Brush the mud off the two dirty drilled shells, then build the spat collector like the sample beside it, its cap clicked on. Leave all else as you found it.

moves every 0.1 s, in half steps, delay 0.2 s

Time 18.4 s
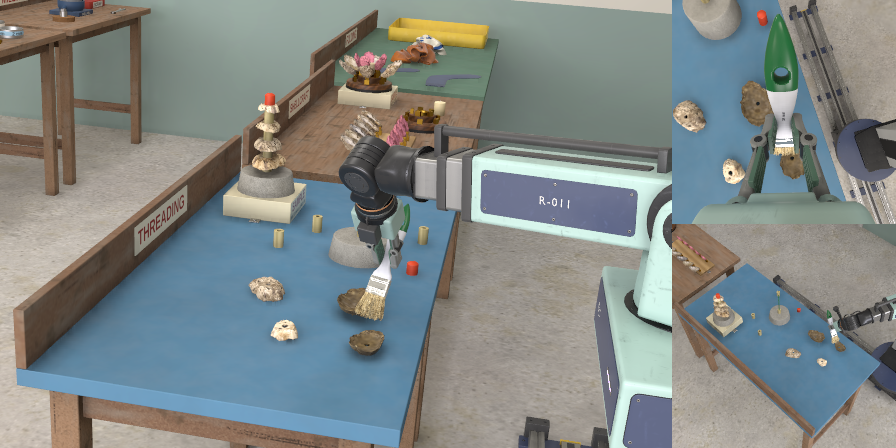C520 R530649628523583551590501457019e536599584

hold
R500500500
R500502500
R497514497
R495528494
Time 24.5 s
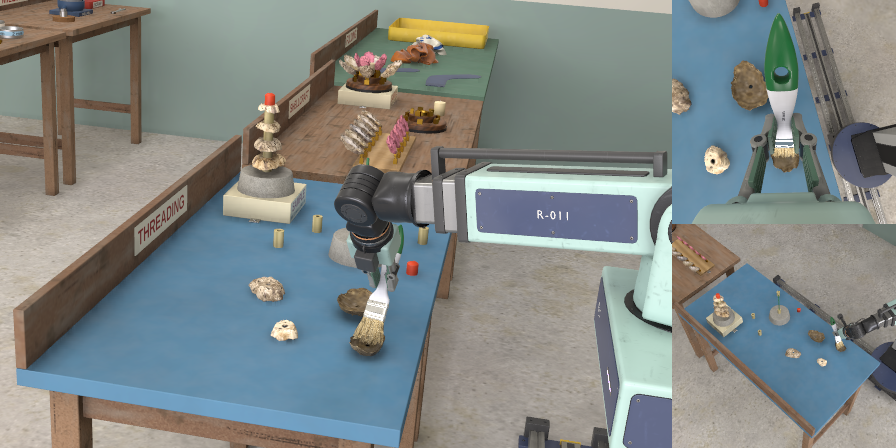C520 R528656620523581553592500460019e535606576

R493500483
R480500454
R479498452
R493502481
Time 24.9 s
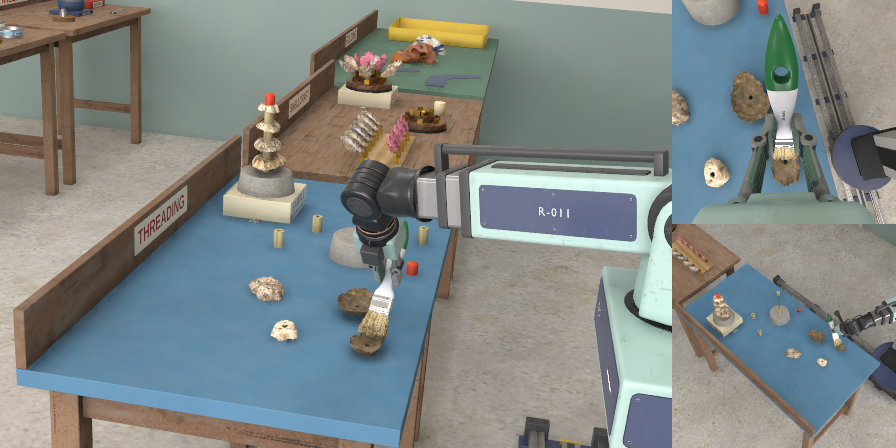C520 R530656624523582553592500460019e536605579

R507508517
R518504543
R521496548
R509494519
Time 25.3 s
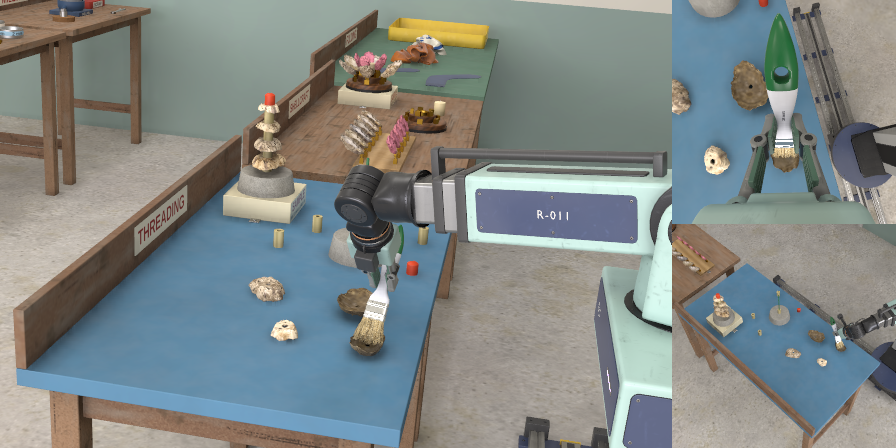C520 R528656620523581553592500460019e535606576

R493500483
R480500456
R479498452
R493502481
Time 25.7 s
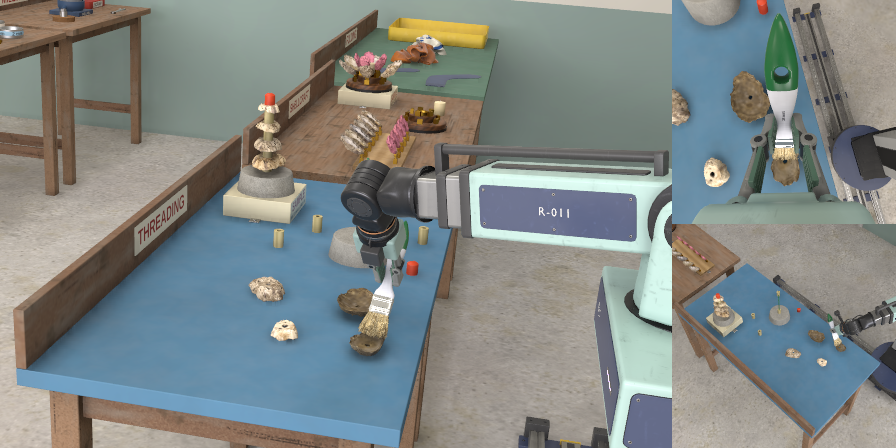C520 R530656624523582553592500460019e536605579

R508506515
R520504544
R520496550
R509494519
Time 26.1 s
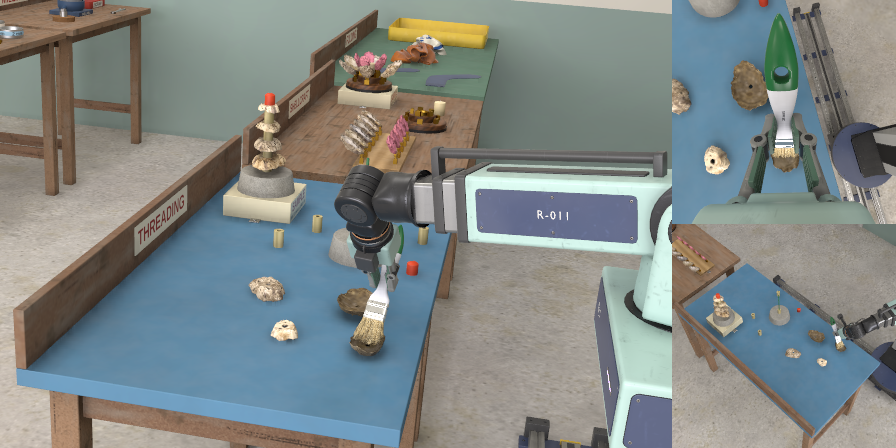C520 R528656620523581553592500460019e535606576

R493500483
R480500454
R479498452
R491502481
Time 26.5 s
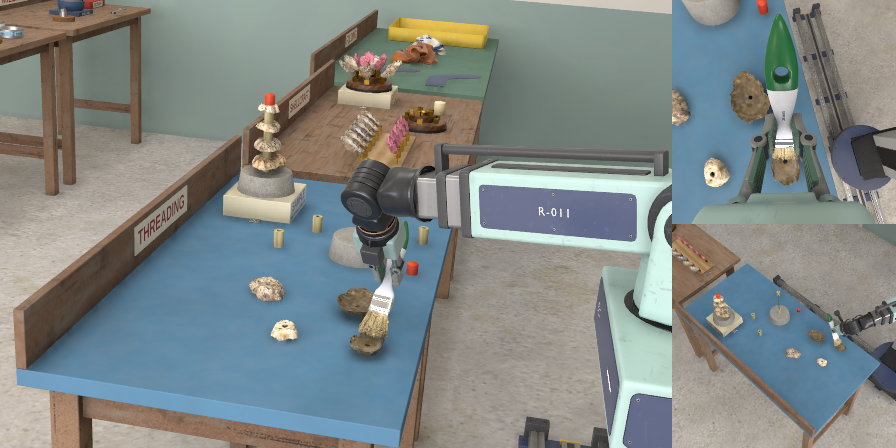C520 R530656624523582553592500460019e536605579

R507508517
R520504544
R520496550
R509494519
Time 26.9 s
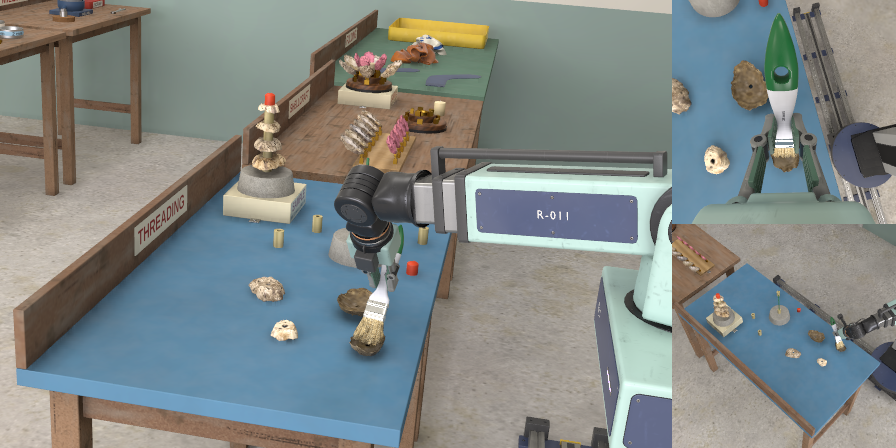C520 R528656620523581553592500460019e535606576

R493500483
R482500455
R479498452
R491502481
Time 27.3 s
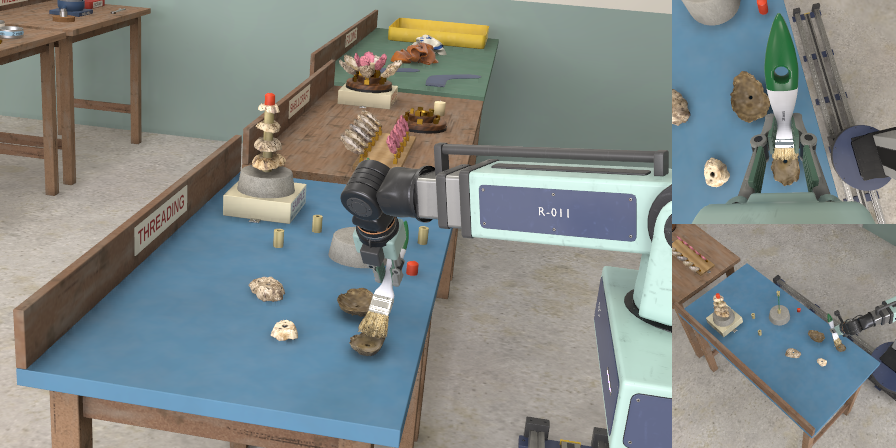C520 R529656623523582553592500460019e536605577

R505506516
R518504543
R520496550
R509496519
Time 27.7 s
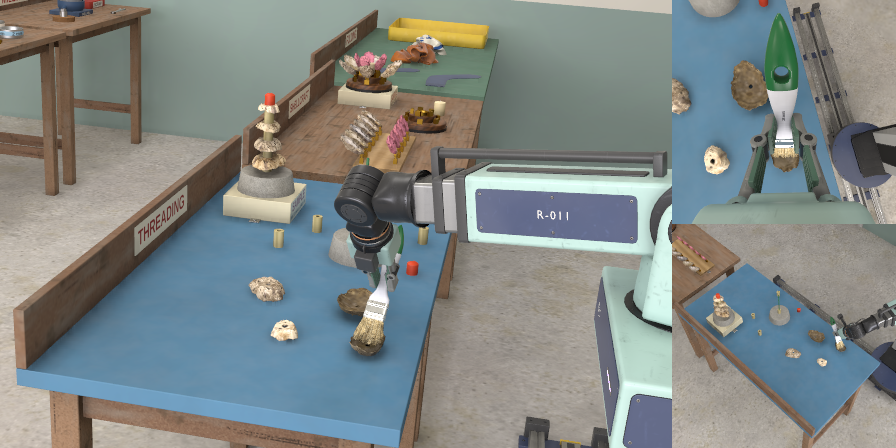C520 R528656620523581553592500460019e535606576

R493500483
R482500455
R481498452
R493502481
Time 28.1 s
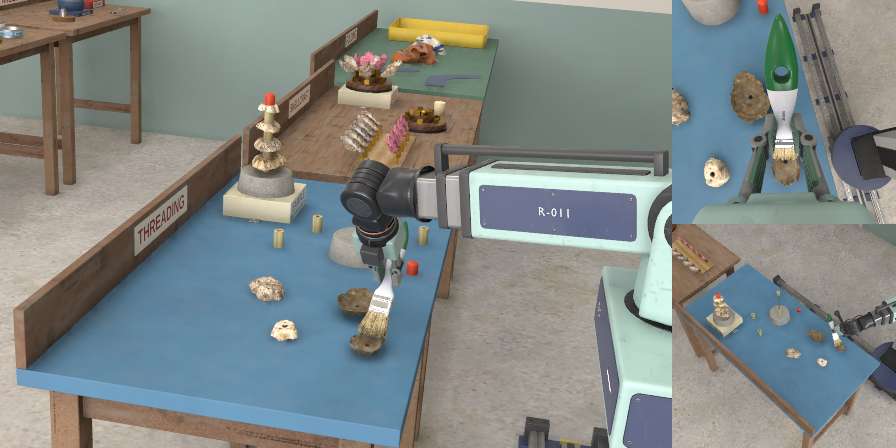C520 R529656624523582553592500460019e536605579

R505506516
R518504543
R522494553
R517492539
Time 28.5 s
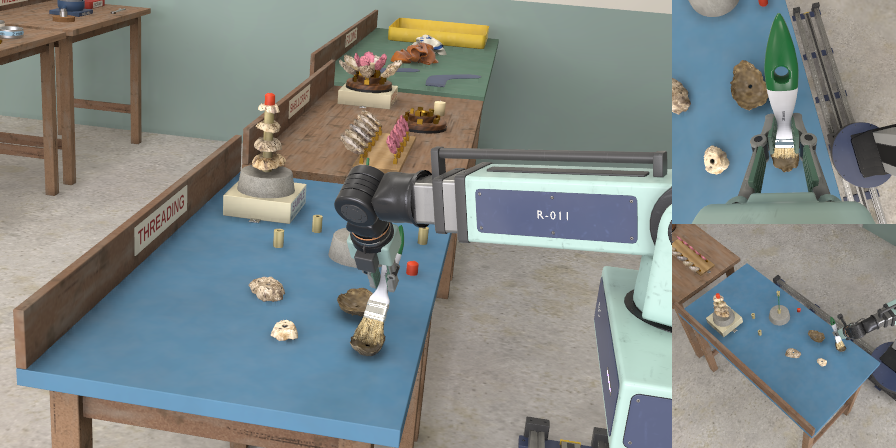C520 R528656620523581553592500460019e535606576

R509494519
hold
hold
hold
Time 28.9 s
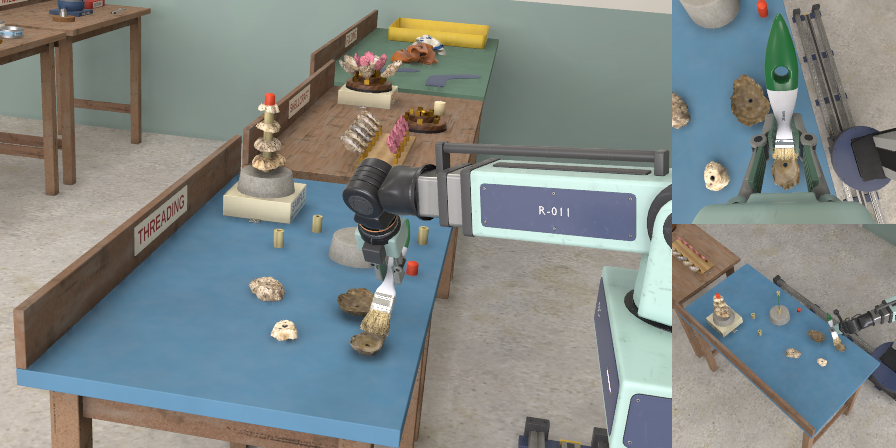C520 R531656627523582553592500460019e537605582

hold
R493504481
R484506462502500501500
R478502447
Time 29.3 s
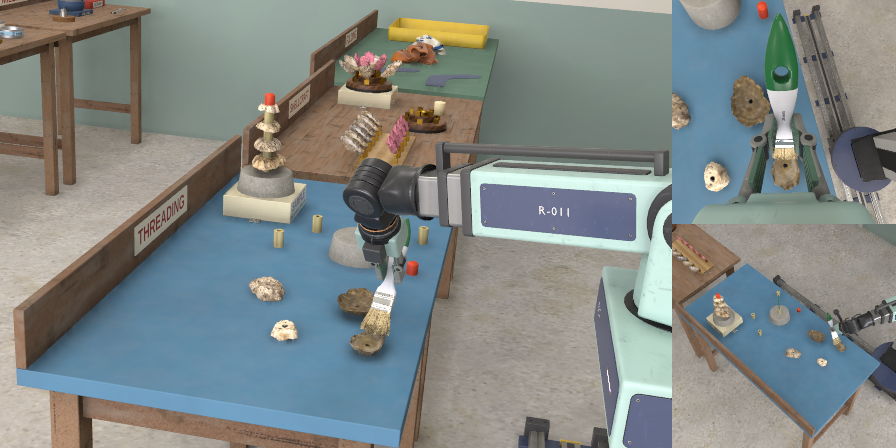C520 R531656627523582553592500460019e537605582

R479498452
R493502481
R507508517
R520504544
